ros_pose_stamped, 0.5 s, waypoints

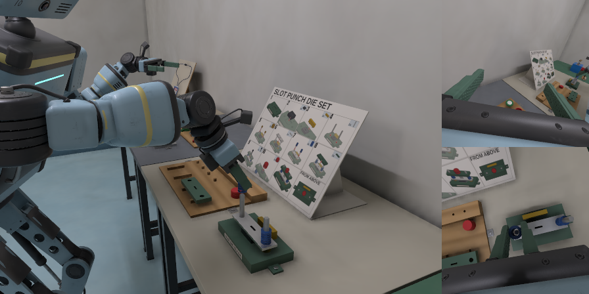R 664 -245 933, 50 16 -85, 31 -95 1, 21. L 421 553 1109, 89 -44 -7, -44 -90 -4, 110. Camera 596 -922 1260, 3 94 -34, 100 -4 -2
right_pose: {position: {x: 0.6640, y: -0.2448, z: 0.9327}, orientation: {x: -0.949, y: -0.154, z: -0.271, w: 0.040}}
right_gripper: {position: 0.0205}
left_pose: {position: {x: 0.4207, y: 0.5525, z: 1.1092}, orientation: {x: 0.709, y: -0.179, z: 0.667, w: 0.143}}
left_gripper: {position: 0.1100}

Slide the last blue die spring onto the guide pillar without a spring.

right_pose: {position: {x: 0.6634, y: -0.2431, z: 0.9152}, orientation: {x: -0.948, y: -0.153, z: -0.276, w: 0.045}}
right_gripper: {position: 0.0000}
left_pose: {position: {x: 0.4208, y: 0.5525, z: 1.1092}, orientation: {x: 0.709, y: -0.179, z: 0.667, w: 0.143}}
